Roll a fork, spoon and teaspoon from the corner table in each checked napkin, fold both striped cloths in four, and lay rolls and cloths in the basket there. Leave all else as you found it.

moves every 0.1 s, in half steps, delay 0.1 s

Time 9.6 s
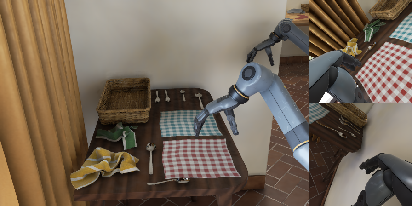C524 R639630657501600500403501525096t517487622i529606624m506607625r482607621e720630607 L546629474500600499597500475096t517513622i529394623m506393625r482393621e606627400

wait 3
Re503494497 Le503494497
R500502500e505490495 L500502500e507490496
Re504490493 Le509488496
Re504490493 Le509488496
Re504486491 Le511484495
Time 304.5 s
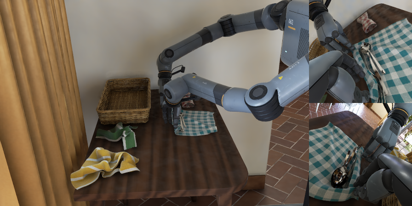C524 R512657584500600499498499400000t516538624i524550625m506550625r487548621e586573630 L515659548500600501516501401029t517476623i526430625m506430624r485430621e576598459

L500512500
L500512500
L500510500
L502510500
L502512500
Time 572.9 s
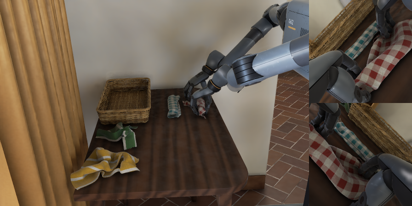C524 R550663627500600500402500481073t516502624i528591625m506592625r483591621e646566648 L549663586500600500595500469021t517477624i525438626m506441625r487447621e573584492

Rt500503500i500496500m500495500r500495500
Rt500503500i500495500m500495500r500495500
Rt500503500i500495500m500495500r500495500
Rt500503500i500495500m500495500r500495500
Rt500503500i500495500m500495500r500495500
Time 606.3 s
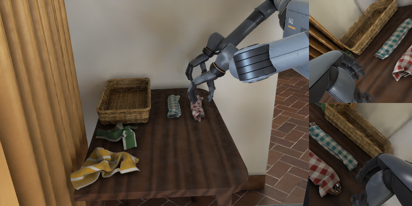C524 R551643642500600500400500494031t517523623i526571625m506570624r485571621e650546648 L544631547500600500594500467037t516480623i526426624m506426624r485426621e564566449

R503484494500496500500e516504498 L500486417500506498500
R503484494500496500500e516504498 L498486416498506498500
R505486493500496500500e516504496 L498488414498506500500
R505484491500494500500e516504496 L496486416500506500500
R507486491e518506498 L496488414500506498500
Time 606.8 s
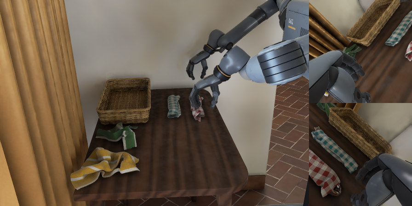C524 R552639640500600500401500490031t517523623i526571625m506570624r485571621e654547647 L544627524499600500592501462037t516480623i526426624m506426624r485426621e573559425

R505484491500496500500e516506498 L496490412500506498500
R505486493500494500500e512508497 L496492412500506500500
R505486491500494500500e514514496 L494492412500506500500
R505486489500496500500e514514496 L491492408500506500500
R505486491500496500500e512512497 L493494406500506500500
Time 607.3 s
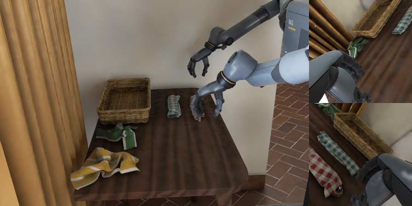C524 R554635638500600500401500485031t517523623i526571625m506570624r485571621e659549646 L543625500500600500590500456037t516480623i526426624m506426624r485426621e593550406

R507486491500496500500e518512496 L491498406500506500500
R505484489500496500500e514508496 L490498413500504500500
Re510506499 L494500446
R502498498500498500500 L498500482
hold
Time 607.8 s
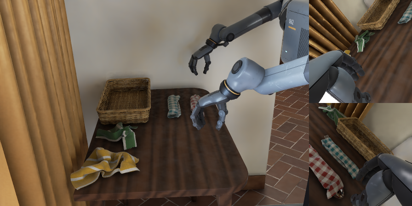C524 R555631635500600500402500482031t517523623i526571625m506570624r485571621e662552645 L541624477499600500588501452037t516480623i526426624m506426624r485426621e612541398

hold
R486500467500492500500t500499500i500501500m500501500r500501500e491524505 L486504498500508500500t500498500i500502500m500502500r500502500
R474500433500484500500e477546507 L473508491500514500500t501497500i500501500m500501500
R466500419500480500500e469550508 L466510488500516500500t501493499i500503500m500501500
R466500419500480500500e455532509 L467510490500516500500t501500500i500500501
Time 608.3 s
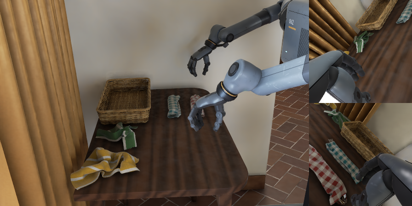C524 R551631626500600500404500473032t517522623i526571625m506571624r485572621e658560646 L537625476500600500584500446034t517478623i526427624m506427624r485428621e609541399

R467500421500480500500 L469508490500516500500t500497500i500502500m500501500
R467500421500482500500 L469508490500516500500t500503501i500501500
R467498421500482500500 L469510490500514500500
R465498422498480500500 L468510488500514500500
R465500424498480500500 L468510488500516502500i500499500
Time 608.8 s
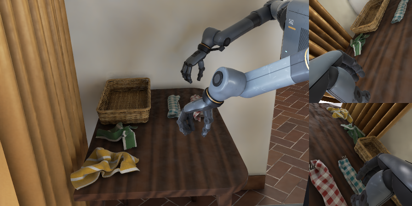C524 R543631606501600501409501458033t516522623i526572625m506571624r485572621e644557649 L529628474500600500576500435032t517477624i526429625m506428624r485428621e605540401

R465500428500482502500 L468510488498516502500
R465498428498482502500 L469510490498514500500
R465500424498480500500 L469508490500514500500
R463500422498480500500 L469508490500516500500
R463500422500480500500 L469510490498516500500
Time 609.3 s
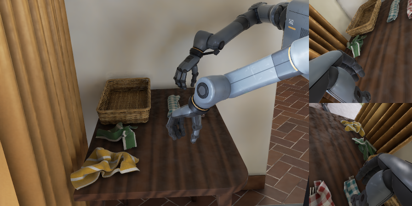C524 R533632586500600500419501442033t517522623i526572625m506571624r485572621e626565648 L521631471500600500566500424033t517478624i526428625m506428624r485428621e598539404

R463502424500482500500 L467510490498516500500
R461504424498482502500 L468510488500516500500
R461506426498480502500 L470510487500516500500
R461506426500480500500 L471510489498516500500
R461506424500482500500 L469510490498514500500
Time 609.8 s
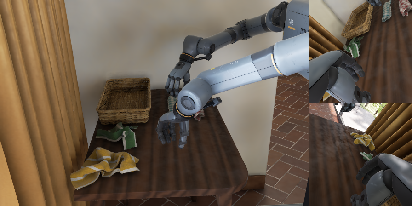C524 R523633565500600500431500428033t517522623i526572625m506571624r485572621e608581640 L512633468500600500553500415033t517478624i526428625m506428624r485428621e591543408

R461508424500482502500 L467510490500514500500
R461512428500482502500 L469510490500516500500
R459512428498480500500 L471510489500516500500e472520521
R457512428498480500500 L471510489500516500500e476518523
R457512428500482502500 L469510490498516500500
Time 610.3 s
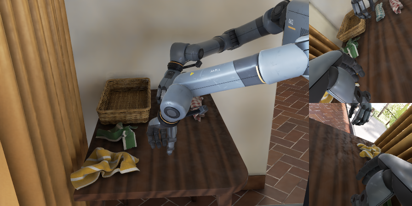C524 R512636544501600500445500416033t517522623i526572625m506571624r485572621e589589625 L503636465500600500540500408033t517478624i526428625m506428624r485428621e584550412

R457512428500482502500 L469510490498516500500
R462512434500482500500 L471508491500514500500
R477508460 L483506494500508500500
R492500487 L496502498
R502498500498500502500
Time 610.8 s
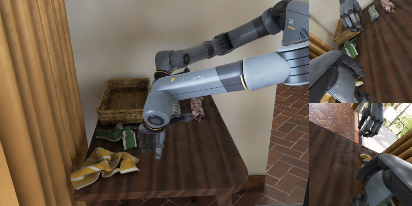C524 R501639527501600501459501409033t517522623i526572625m506571624r485572621e576590608 L496639462501600500528500404033t517478624i526428625m506428624r485428621e578557419

hold
R500500502
hold
hold
hold
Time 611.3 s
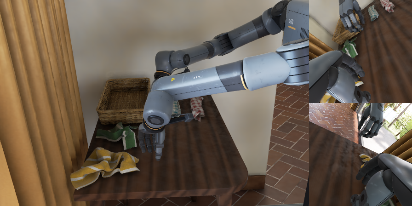C524 R501639527500600500459500409033t517522623i526572625m506571624r485572621e576590608 L496639463500600500528500404033t517478624i526428625m506428624r485428621e578557419

R504498502 L506498501 B502500500
R510500501 L510498501 B504500500
R512500501 L510502501 B506500500
R514502500 L514502500 B508500500
R518500500 L518500500 B509500500
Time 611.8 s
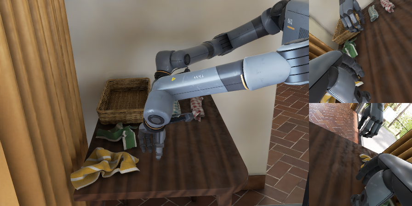C524 R502639527500600500459500409033t517522623i526572625m506571624r485572621e576590609 L496639463500600500528500404033t517478624i526428625m506428624r485428621e578556417

R522500501 L522500499 B511500500
R524500501 L526500499 B512500500
R526500501 L526500501 B513500500
R528500501 L528502501 B514500500
R530500500 L530500500 B515500500
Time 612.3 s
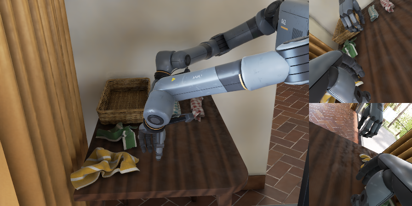C524 R502639527500600500459500409033t517522623i526572625m506571624r485572621e573591613 L496639463500600499528499404033t517478624i526428625m506428624r485428621e576554413

R530500500 L530500500 B516500501
R530500500 L530500500e519482488 B516500501
R530502503 L532500502 B516500500
R532500500 L530498503 B515500500
R530498501 L530498501 B515500500
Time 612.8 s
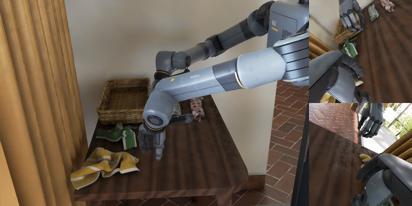C524 R501639527500600500459500409033t517522623i526572625m506571624r485572621e568593617 L496639462500600499528499404033t517478624i526428625m506428624r485428621e573550408

R528500501 L530500501 B514500500
R526500501 L526500501 B513500500
R524500501 L522500499 B512500500
R520500502 L522500501 B511500500
R518500500 L518500502 B509500500
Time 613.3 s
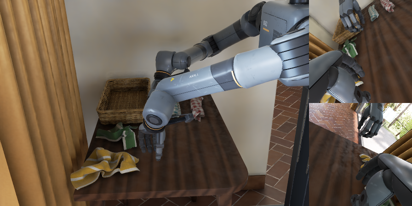C524 R501639527500600500459500409033t517522623i526572625m506571624r485572621e565594620 L496639462500600499528499404033t517478624i526428625m506428624r485428621e570548405

R516500500 L514500500 B507500500
R512500501 L512500501 B505500500
R508500499 L508498499 B504500500
hold
hold
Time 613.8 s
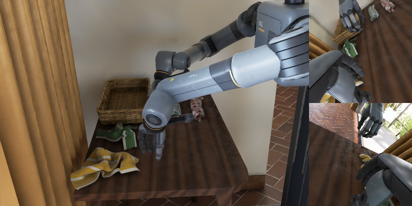C524 R501639527500600500459500409033t517522623i526572625m506571624r485572621e563594621 L496639462500600499528499404033t517478624i526428625m506428624r485428621e568547403

hold
hold
R496502496500496500500 L480510516500512500500t500499500i500501500m500501501r500501500
R491504495500492500500 L459520531500524500500
R489508493500492500500 L454524536500528500500i500501500m500501500
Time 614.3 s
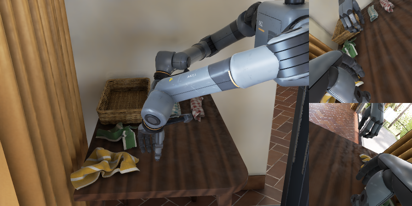C524 R501639526500600500460500408033t517522623i526572625m506571624r485572621e562594621 L494639464500600499524499403033t517478624i526428625m506429624r485429621e566549405

R489508493500492500500 L456524533500528500500
R491506495500492500500 L463522528500528500500
R493504493500492500500 L471522526500528500500
R491504493500492500500 L476522519498528500500
R491504493500492500500 L482522514498526500500e469524542
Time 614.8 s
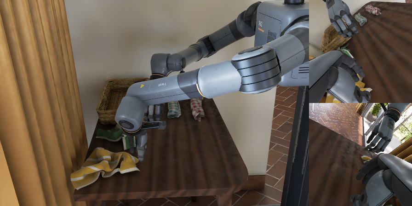C524 R498641525500600500467500405033t517522623i526572625m506571624r485572621e559594618 L483646472500600500497500400031t517477624i526429625m506430624r485429621e552560417

R491506495500492500500 L489522509500522502500e474516535
R491506493500490500500 L494522505500516502500e483514526
R491504493500490500500 L500522500500510500500e492518517
R493506493500492500500 L502524498
R493506493500492500500 L500524500
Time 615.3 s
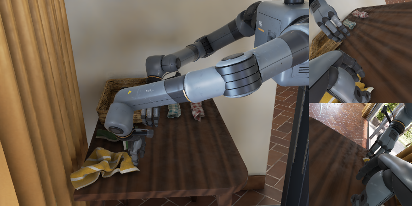C524 R496643523500600500476500403033t517522623i526572625m506571624r485572621e556593615 L480652474500600500479500402031t517477624i526429625m506430624r485429621e546566425

R491504495500492500500 L500522500
L500514500
R500502500 L500504500
hold
hold
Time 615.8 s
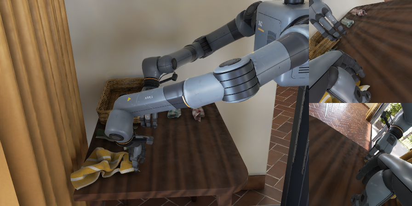C524 R494644522500600500481500402033t517522623i526572625m506571624r485572621e554593613 L480657474500600500479500402031t517477624i526429625m506430624r485429621e546569427

hold
hold
L500506500
L500514500
L500518500
L498518500
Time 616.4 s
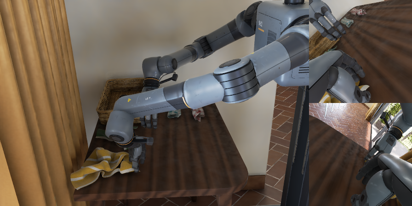C524 R494644522500600500481500402033t517522623i526572625m506571624r485572621e555593613 L480658474500600500479500402031t517477624i526429625m506430624r485429621e546570428

L498518500
L498516500
L500510500
hold
hold
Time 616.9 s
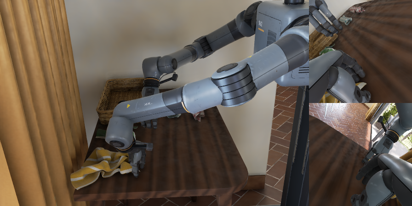C524 R494644522500600500481500402033t517522623i526572625m506571624r485572621e555593613 L480663474500600500479500402031t517477624i526429625m506430624r485429621e545573430

hold
L500498500t499494500i500505500m500505500r500504500
hold
L500498500t500495500i500505500m500505500r500504500
Lt500495500i499505500m500505500r500504500
Lt500495500i500505500m500505500r500504500
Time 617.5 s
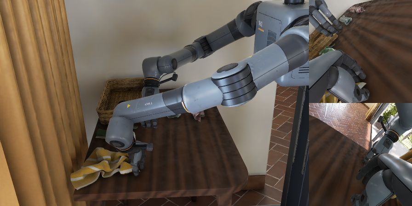C524 R494644522500600500481500402033t517522623i526572625m506571624r485572621e555593613 L480662474500600500479500402021t517472624i525434625m506435625r486433621e545573430

Lt500495500i499506500m500505500r500504500
Lt500495500i499506500m500505500r500504500
Lt500495500i499506500m500505500r500504500
Lt500494500i499506500m500505500r500505500
Lt500494500i499506500m500505500r500505500
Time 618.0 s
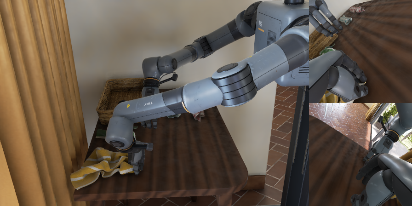C524 R494644522500600500481500402033t517522623i526572625m506571624r485572621e555593613 L480662474500600500479500402005t517464624i524443625m506442625r486439621e545573430

Lt500494500i499507500m500505500r500505500
Lt500493500i499507499m500506500r500505500
Lm500506499r500505500
Lt501490497i499506498m500503498r501507500
Lt502482494i499511496m500506497
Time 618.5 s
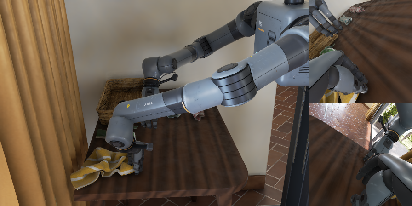C524 R494644522500600500481500402033t517522623i526572625m506571624r485572621e555593613 L480662474500600500479500402000t516461626i524448625m506448626r487447621e545573430

Lt503475490i499515494m500508495
Lt504474490i499515494m500509496
hold
hold
hold
R495500491500498500500 L500492498
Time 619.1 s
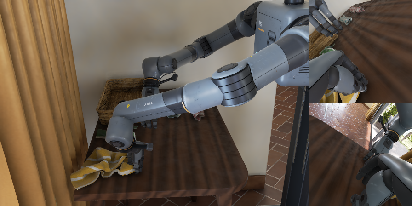C524 R494644522500600500481500402033t517522623i526572625m506571624r485572621e555593613 L480662474500600500479500402000t515458625i524450625m506447626r487452621e545573430

R490502483500496500500 L499486494
R490504481500494500500 L501486490
R490504481500494502500 L503488488
R490502481500494502500 L502486484500498500500
R490502481500494500500 L504486481500496500500e508484483
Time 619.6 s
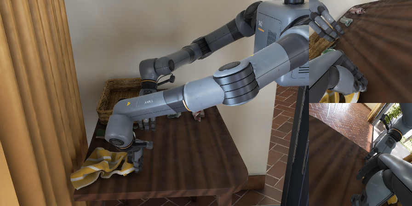C524 R492645518500600500484500401033t517522623i526572625m506571624r485572621e552593609 L480660472500600500479500402000t515458625i524450625m506447626r487452621e546571428

R490504481500496500500 L509490475500496500500e512480479
R490504481500496500500 L512490466500496500500
R490502479500494500500 L516490462
R490502481500494500500 L519490458500496500500
R490504481500496500500 L523492451
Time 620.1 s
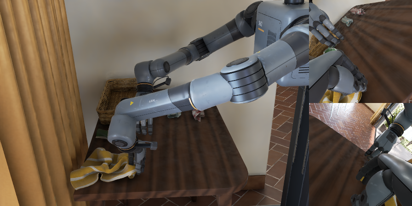C524 R489645513500600500490500401033t517522623i526572625m506571624r485572621e548593603 L483657465500600500482500402000t515458625i524450625m506447626r487452621e549567421

R490502481498496500500 L523492451500498500500
R495502489 L515496470
R498500498500498502500 L505498489500498498500
hold
R498500502500500500500
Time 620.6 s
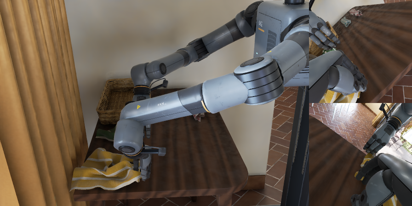C524 R487646509500600500493500400033t517522623i526572625m506571624r485572621e546593599 L487655455500600500485500401000t515458625i524450625m506447626r487452621e555565415

R500500500
L500500500
R499500492t500502500i500497500m500498500r500497500
R491504455500504500500i500498500m500499500 L500500500504500502500
R480510416500506500500t501507499i500496499m500499500r500497500 L500500498510500501500
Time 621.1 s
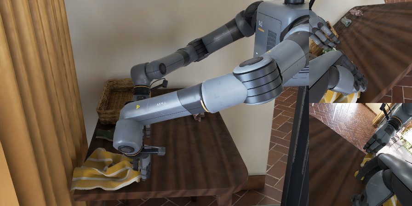C524 R487646509500600500493500400032t517523623i526571625m506571624r485571621e546593598 L487655455500600500485500401000t515458625i524450625m506447626r487452621e554565415

R479514404500506500500t501500500i500499500 L499502494512498501500
R482514412498506500500t500503500i500498500m500499500 L499502494512498501500
R486514429498506502500t500499500i500500501m500498500 L502500498512498501500
R490516449498506502500t500501500i500499500m500499500 L502498500510498499500
R495518470498506502500t500499500i500501500m500499500 L500498500510498499500
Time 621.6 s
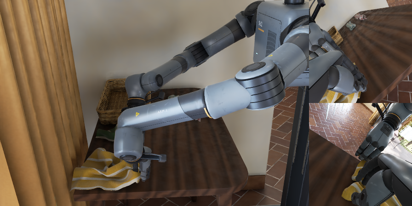C524 R482650486500600500488500401025t517527623i525568625m506569624r486568621e541592577 L487655455500599510486510402000t515458625i524450625m506447626r487452621e556568414

R496518486 L500500498512498501500
R497520494500502500500 L502502496512500501500
R500520498 L500500496512498501500
R500522500i500499500 L500500498512498499500e500506504
R500522502 L500500498510498499500
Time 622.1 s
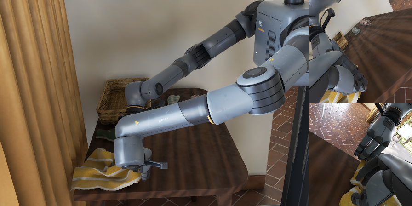C524 R481655482500600499484499401026t517526623i525569625m506568624r486568621e542593571 L487655454499598521487521403000t515458625i524450625m506447626r487452621e557571415

hold
R502504500 L502500500502500500500
hold
hold
hold
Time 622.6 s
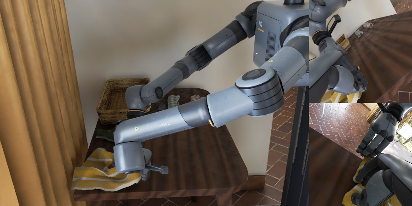C524 R481658482500600499484499401026t517526623i525568625m506568624r486568621e542594570 L487655454500597526488526404000t515458625i524450625m506447626r487452621e556572415

R498510500
R496520500
R498522500
R498518500
R500516500
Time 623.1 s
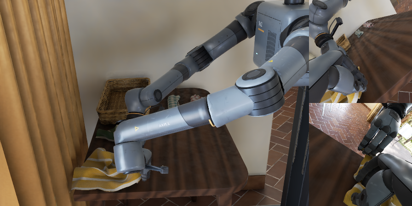C524 R481661482500600499485499401026t517526623i525568625m506568624r486568621e543595568 L487655454500597526488526404000t515458625i524450625m506447626r487452621e556572415

R500512500
R500510502
R500510502
Ri500501500
Rt500500501
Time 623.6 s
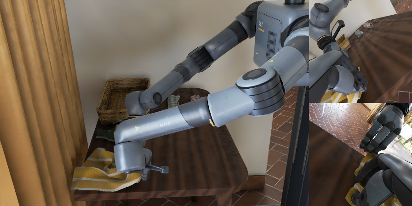C524 R481664481500600498485498401025t517525623i525567625m506567624r486568621e543595567 L487655454500597526488526404000t515458625i524450625m506447626r487452621e556572415

Rm500501502
L498500500
R500510504t500503500i500498500m500499501r500497500
R501510506t500506500i500495500m500495500r500495500
Rr500495500
R501510508t500506500i500495500m500495500r500495500
R501510508t500506500i500495500m500496501r500495500
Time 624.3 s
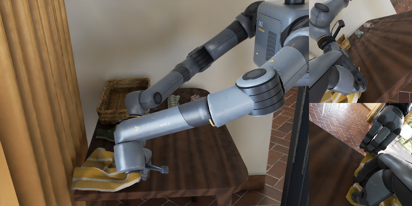C524 R481663482499600498485498401018t517529624i525564625m506564624r486564621e543595567 L487655454500597526488526404000t515458625i524450625m506447626r487452621e556572415

R501510508t500506500i500495500m500496501r500495500
Rt500506500i499495500m500496501r500495500
R501510508t500506499i499494500m500495500r500495500
Rt500507499i499494499m500495500r500495500
Rt500506499i499493499m500495500r500495500
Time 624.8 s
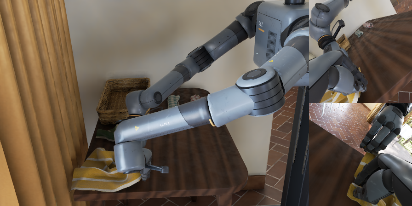C524 R481663483499600498485498401004t517537624i524557625m506557624r487556621e543596568 L487655454500597526488526404000t515458625i524450625m506447626r487452621e556572415

R499512506t500503499m500501500r500495500
R501512508t501510497i499493498m500498499r500495500
Rt502518494i499489496m500495498
R499510506t503523491i499486494m500493497
hold
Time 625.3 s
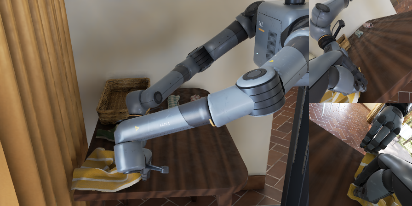C524 R481663483499600498485498401001t516538624i524555626m506556624r487549621e543596569 L487655454500597526488526404000t515458625i524450625m506447626r487452621e556572415

R500508504
hold
R500506504m500493498
R500504504
R500502504
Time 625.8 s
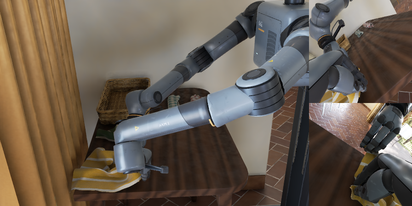C524 R481663483500600498485498401000t516540624i524555625m506556625r487548621e543596569 L487655454500597526488526404000t515458625i524450625m506447626r487452621e556572415

R500500504e497494506
hold
hold
R500502500
hold
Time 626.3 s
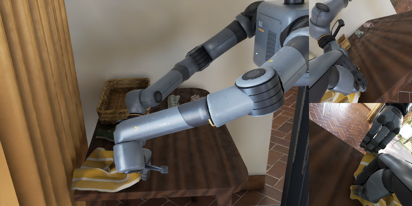C524 R481663484500600499484499401000t516540623i524555625m506556625r487548621e543595570 L487655454500597526488526404000t515458625i524450625m506447626r487452621e556572415

hold
hold
R500496502
R500490504
R500486504
R501484506
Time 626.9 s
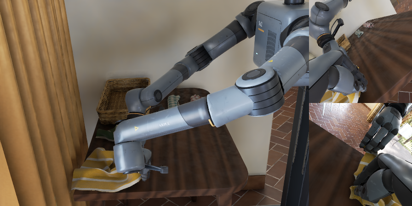C524 R481662484500600499484499401000t516540623i524555625m506556625r487548621e543595571 L487655454500597526488526404000t515458625i524450625m506447626r487452621e556572415

R503484508500496500500
R507484511500494500500
R514484515500494500500
R518484516502492500500
R518484520502492500500
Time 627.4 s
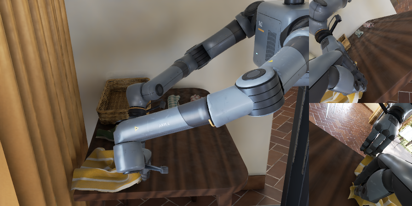C524 R483658487500600499489499401000t516540623i524555625m506556625r487548621e542595575 L487655454500597526488526404000t515458625i524450625m506447626r487452621e556572415

R520486520502494500500
R514492513500496500500
hold
hold
hold
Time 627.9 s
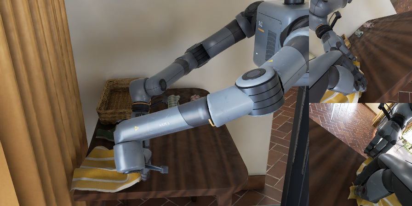C524 R486655491500600500493500400000t516540623i524555625m506556625r487548621e543595581 L487655454500597526488526404000t515458625i524450625m506447626r487452621e556572415

hold
hold
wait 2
R520482500498498500500 L518484498498500500500
R538464500496496500500 L538466496496498500500
R547456503496496500500 L548456494496496500500
